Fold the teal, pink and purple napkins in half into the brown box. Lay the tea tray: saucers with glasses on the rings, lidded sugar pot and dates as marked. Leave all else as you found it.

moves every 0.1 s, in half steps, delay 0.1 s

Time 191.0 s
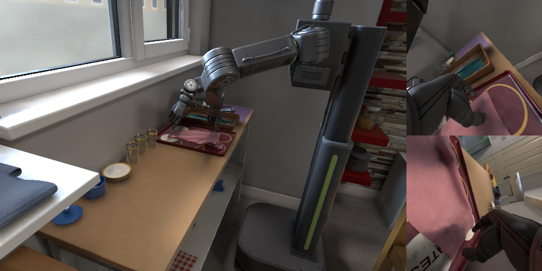C526 R467621520455589501495499400023t512515604i513563605m505537562r492534556l482533550e553555560 L518621517500600501493501400024t513486604i512436605m505464562r492466556l483467550e512536432

R499520494e488486427 L503524500
R504522495e486480408 L503524500
R506514495e490480421 L503518500
Re495488448
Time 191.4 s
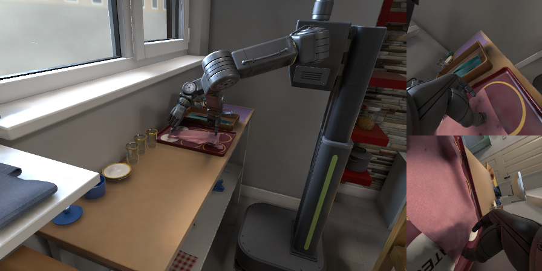C526 R467625519455589501496498400023t512515604i513563605m505537562r492534556l482533550e552553548 L518625516500600501492501400024t513486604i512436605m505464562r492466556l483467550e512538433

hold
hold
hold
hold
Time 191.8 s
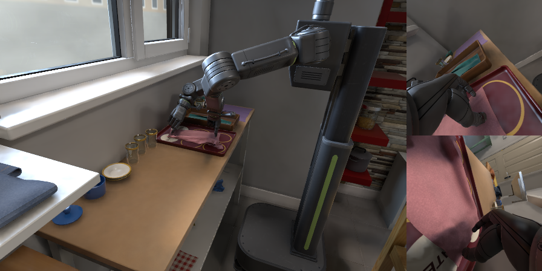C526 R467625519455589501495499400023t512515604i513563605m505537562r492534556l482533550e551552545 L518626517500600501492501400024t513486604i512436605m505464562r492466556l483467550e512538433

R507498501 L503500500
R508502499 L503502500
R510504500e502512520 L503506500
R510504500e503512522
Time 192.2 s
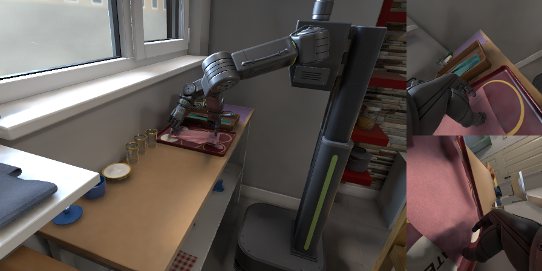C526 R467626518455589501495499400023t512515604i513563605m505537562r492534556l482533550e552552545 L518626516500600501493501400024t513486604i512436605m505464562r492466556l483467550e512539433

hold
hold
hold
hold
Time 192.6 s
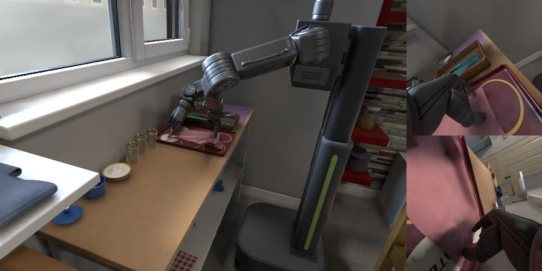C526 R468627518455589501495499400023t512515604i513563605m505537562r492534556l482533550e552553548 L518627516500600501492501400024t513486604i512436605m505464562r492466556l483467550e513539433

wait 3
L502502501
R507498501
L504504501
L504504501
R507498501
